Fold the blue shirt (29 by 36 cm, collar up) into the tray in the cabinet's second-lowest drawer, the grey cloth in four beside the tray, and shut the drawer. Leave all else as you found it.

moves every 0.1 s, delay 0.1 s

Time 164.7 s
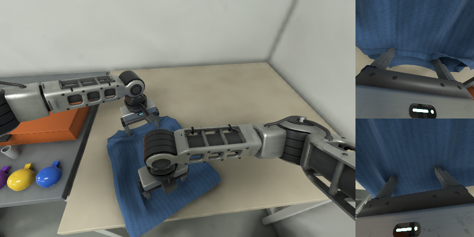C548 R490619289500600500591500541100e562568295 L467620343500600500409501458100e412549299 E500548

R490501486500511500500 L513503492499512500500
R491501487500510500500 L513503492499511501500
R491501487499510500500 L513503492499511501500
R490501488499510500500e488504497 L514503491499512501500
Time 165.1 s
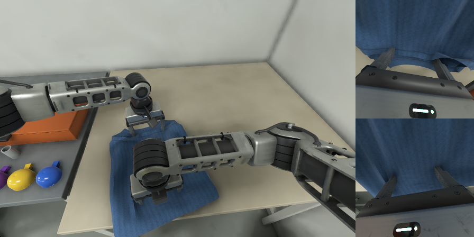C548 R486619283500600501597500526100e557572294 L472620340501600501404501473100e414549299 E500548

R490501489500510500500 L513503491499511501500
R493501490500508500500 L511503491500509500500
R495501491500506500500 L508503491500506500500
R497501492 L504503491499504501500
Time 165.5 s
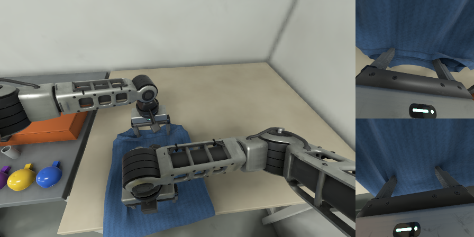C548 R482620279499600500599501512100e553574292 L477620337501600501401501488100e416549300 E500548

R499501493 L502503492
R500501495 L501503494
R500501496 L501503495
R500501496 L501503495
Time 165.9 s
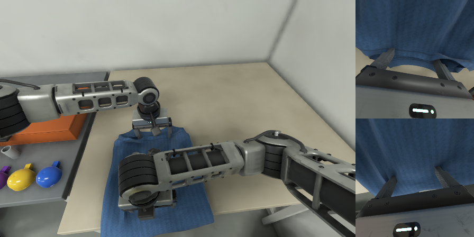C548 R482620276499600501600501509100e552575291 L478620335501600501400501491100e416549300 E500548

hold
L500503497
hold
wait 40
R501501497499500499500 L502503496
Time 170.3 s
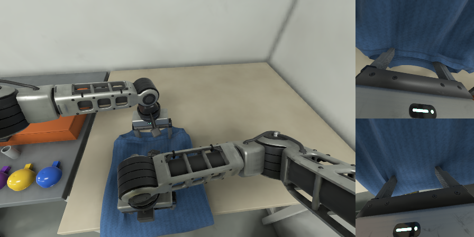C548 R481620275499600501600501509100e551575291 L478620334501600500400501490100e416549300 E500548

R501501495499501499500 L504503494499502501500
R501501494 L505503493499503501500
R501501493500502500500 L506503492500503501500
R501501493500502500500 L507503492500503501500
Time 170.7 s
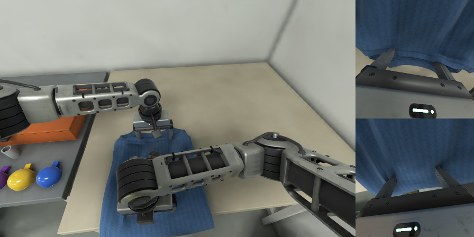C548 R482620274499600500600501507100e551576291 L479620332501600500400501492100e416549300 E500548

R501501494499502499500 L506503493499503500500
R501501496 L505503494
R501501497
R501501498500500500500
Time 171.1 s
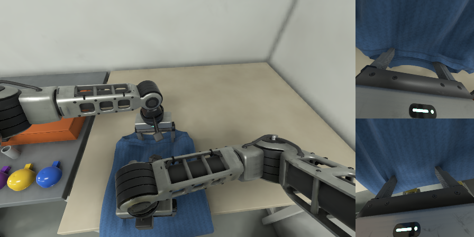C548 R482619272500600500600500504100e551577290 L481620330501600500400501495100e417550300 E500548

L502503497
hold
hold
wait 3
R501497500e498495504 L501496498
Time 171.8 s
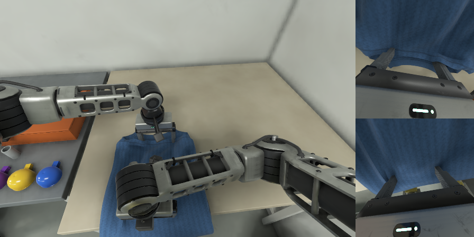C548 R482620272499600500600501504100e551577290 L481620330501600500400501495100e417550300 E500548

R500493500e497490508 L501489498
R500489501e496485511 L500482500500501501500
R499486502e496481513 L499477501500500501497
R500484503e496478514 L498476500500499500500
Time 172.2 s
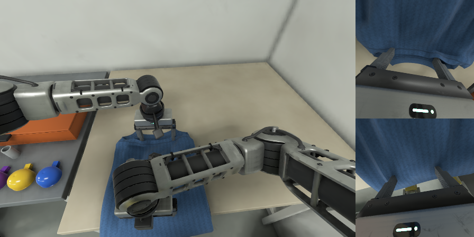C548 R482616272500600500600500504100e550573293 L481615330500600500400500496100e416548301 E500548

R501482503e498478513 L496476500500497500496
R504481504e501482510 L492478500501492500500
R507480505500500500495e504481510 L488480499501487499496
R511481507501500500500e508476512 L486483498501484499500
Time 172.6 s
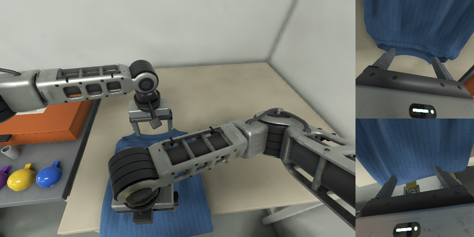C548 R483608273500600500600500504099e550564298 L478605330500600501401501487091e413543301 E500548

R514482509501500500496e512473512 L485484499501483500496
R517484510501500500500e517480508 L484485498501483500500
R519485511502500500496e520488504 L483484498501483500496
R520485511e521488503 L484484498502483499500
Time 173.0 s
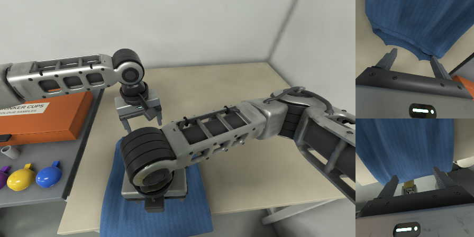C548 R490600277499600502600501504087e555554302 L472598329501600503407502462083e406540298 E500548

R520485511501500500496 L484484498502483499495
R520485511501500500500e523481503 L484485498501483500500
R520485511502500500496e522476503 L484484498501484500496e488489491
R520485511e522480500 L484484498501484500500
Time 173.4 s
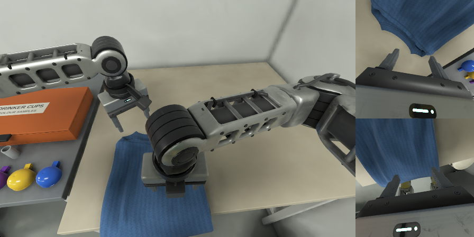C548 R498593282499600505600501504079e565548304 L465590328501600506420504440074e400537294 E500548

R519485510501500500496e523486498 L484485498501483499496
R520486511502500500500 L484485498501483499500
R520486511502500499496 L485485497501483500497
R520485511 L487487496501483499500
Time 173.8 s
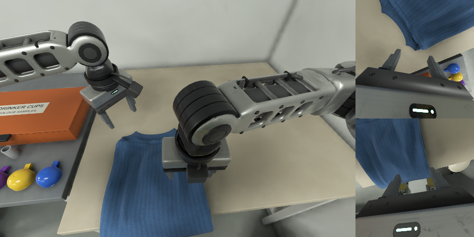C548 R507587286499600507600501504071e575541303 L458583327500600508438506422067e394533290 E500548

R520486512501500500496 L489489494501483498497
R520487513502500500500 L490490492501483498500
R520487513503501500497 L491490492501484498496
R520488514503501500500 L491490492501484498500
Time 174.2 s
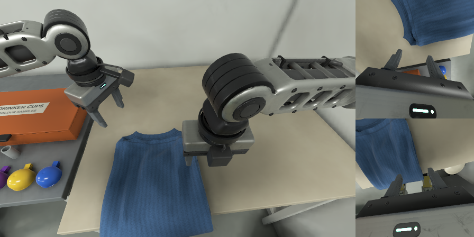C548 R516581292499600509600501504064e585537300 L453578324500600510460509409060e390531286 E500548

R521489514503500500496 L491490492501483498497
R521489514503500500500 L491491492501483498500
R521489514503501500497 L491491492501483498497
R520489515503501499500 L491490492501483498500
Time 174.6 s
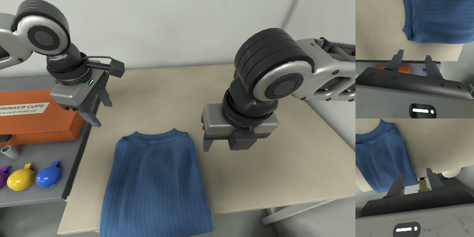C548 R525576298499599514600501504057e596533294 L449574321501599512485512402054e386530281 E500548

R520489515503501499496 L491490492501483498497
R521489515 L491491491501484498500
R521489514502501500496 L492491492501484497497
R521489514503501500500 L492491492501483497500e493492488
